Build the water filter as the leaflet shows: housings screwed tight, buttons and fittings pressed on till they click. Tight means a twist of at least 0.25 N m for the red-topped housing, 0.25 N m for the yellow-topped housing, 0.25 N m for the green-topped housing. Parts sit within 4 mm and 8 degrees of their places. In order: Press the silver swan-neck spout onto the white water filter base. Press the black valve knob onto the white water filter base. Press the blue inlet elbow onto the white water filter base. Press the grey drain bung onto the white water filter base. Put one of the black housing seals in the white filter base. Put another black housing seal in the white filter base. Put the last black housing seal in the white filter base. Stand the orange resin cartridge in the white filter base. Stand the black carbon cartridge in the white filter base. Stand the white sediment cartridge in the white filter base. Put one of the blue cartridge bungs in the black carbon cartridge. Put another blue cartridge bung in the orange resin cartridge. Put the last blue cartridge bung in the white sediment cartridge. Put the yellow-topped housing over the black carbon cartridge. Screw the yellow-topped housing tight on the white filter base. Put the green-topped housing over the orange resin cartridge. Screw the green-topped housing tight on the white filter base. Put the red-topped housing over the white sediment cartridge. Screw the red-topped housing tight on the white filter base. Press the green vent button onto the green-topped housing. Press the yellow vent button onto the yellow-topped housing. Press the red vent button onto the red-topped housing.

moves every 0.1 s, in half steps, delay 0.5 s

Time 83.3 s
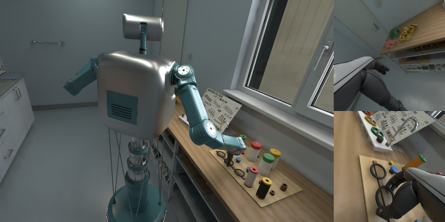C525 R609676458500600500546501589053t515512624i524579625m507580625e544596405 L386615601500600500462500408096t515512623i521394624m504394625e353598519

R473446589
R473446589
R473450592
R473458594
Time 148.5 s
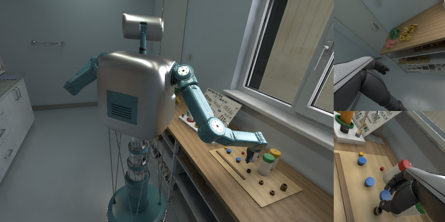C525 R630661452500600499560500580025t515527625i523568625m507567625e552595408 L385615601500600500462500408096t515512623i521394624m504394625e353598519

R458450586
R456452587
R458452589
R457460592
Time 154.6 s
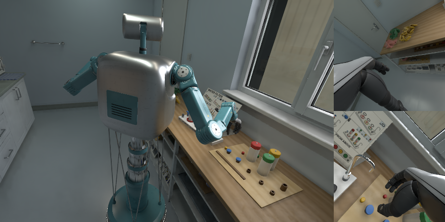C525 R617649486500600500591500541043t515518625i524576625m507576626e552605416 L385615601500600500462500408096t515512623i521394624m504394625e353598519

R500512500
hold
hold
R500514500
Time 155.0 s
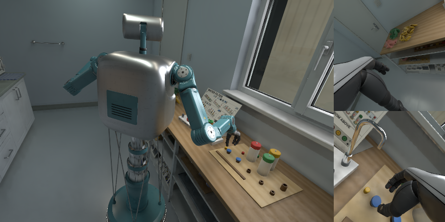C525 R618667484500600500592500540043t515518625i524576625m507576626e548609420 L385615601500600500462500408096t515512623i521394624m504394625e353598519

R500530500500502500500
R501532502
R501522502
R500512500
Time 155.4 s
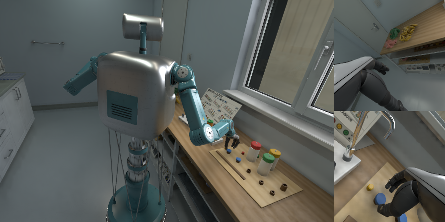C525 R618670483500600500592500540043t515518625i524576625m507576626e548610420 L385615601500600500462500408096t515512623i521394624m504394625e353598519

hold
hold
hold
Rt500506499i500495500m500494499
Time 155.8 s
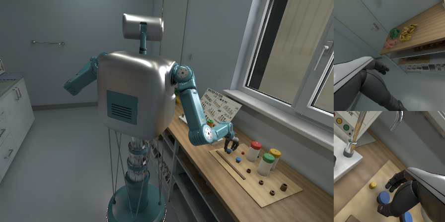C525 R618675484500600500592500539043t515518625i524576625m507576626e547612422 L386615601500600500462500408096t515512623i521394624m504394625e353598519

hold
Rt500506500
Ri500495500m500495500
Rt500503500
Rt500504500i500495500m500496500
Rt500500499i500495500m500495500
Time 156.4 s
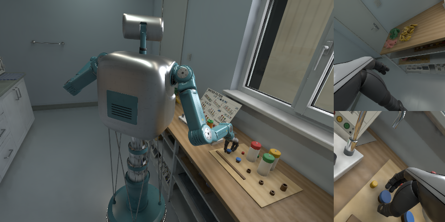C525 R618676484500600500592500539038t515520624i524574625m507573625e547612422 L385615601500600500462500408096t515512623i521394624m504394625e353598519

Rt500501500i500499500m500499500
Rt501506498i500499499m500499499
Rt501511498i499498499m499498499
Rt501512498i499496499m499496499
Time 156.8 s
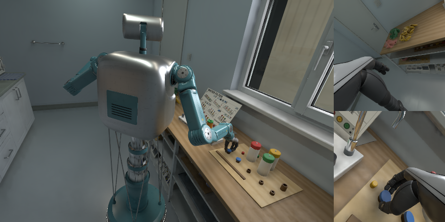C525 R618676484500600500592500539029t515525625i524568625m507568625e547612422 L385615601500600500462500408096t515512623i521394624m504394625e353598519

hold
R500488500t500509498i499494499m500494498
R500466500
R500440500
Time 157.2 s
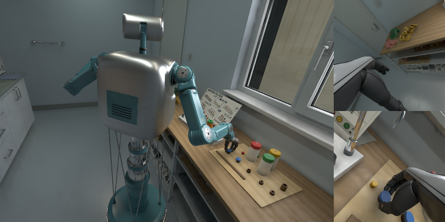C525 R618676484500600500592500539027t515525624i524567625m507567625e547612422 L386615601500600500462500408096t515512623i521394624m504394625e353598519

R498420501
R497408505e520472477
R493402511500500500500e526472481
R490402522
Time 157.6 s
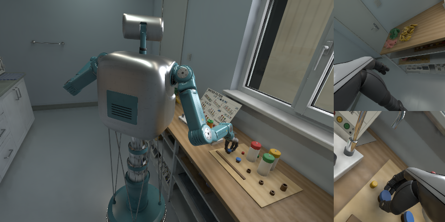C525 R618674484500600500592500539026t515527624i524568625m506567625e547611421 L386615601500600500462500408096t515512623i521394624m504394625e353598519

R485408531
R478422545
R471440559
R465452570
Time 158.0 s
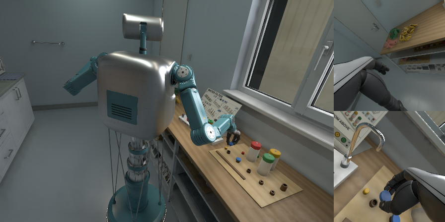C525 R618656484500600500592500539026t515526624i523567625m506567625e551606417 L385615601500600500462500408096t515512623i521394624m504394625e353598519

R460458576
R458468580
R460486582500498500500
R459504585e536510569
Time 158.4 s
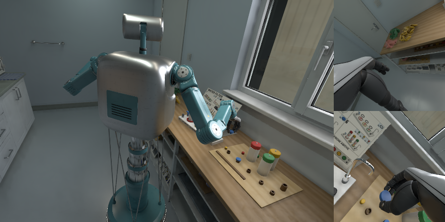C525 R614638492501600500592499539026t515526624i523567625m506567625e558605420 L385615601500600500462500408096t515512623i521394624m504394625e353598519

R456518587
R457526585
R460530579
R468534561
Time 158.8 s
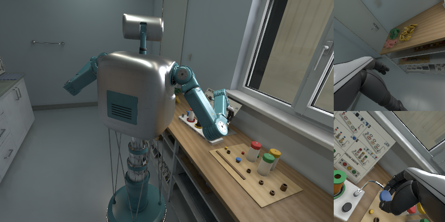C525 R605630509501600500592499539026t515526624i523567625m506567625e568607433 L385615601500600500462500408096t515512623i521394624m504394625e353598519

R480538535
R492532515
R498516504
hold
